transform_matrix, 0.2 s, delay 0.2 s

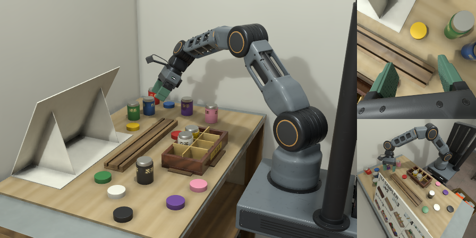R 622 -215 949, 44 35 -83, 61 -79 -1, 70. Base. Camera -63 1099 1444, 39 -84 -38, -91 -41 0
matrix: 0.656 0.615 0.438 0.622 0.504 -0.789 0.352 -0.215 0.562 -0.010 -0.827 0.949; gripper: 0.070
base: 0.000 0.000 0.000

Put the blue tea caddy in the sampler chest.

matrix: 0.693 0.198 0.693 0.701 0.139 -0.980 0.141 -0.296 0.707 -0.002 -0.707 0.937
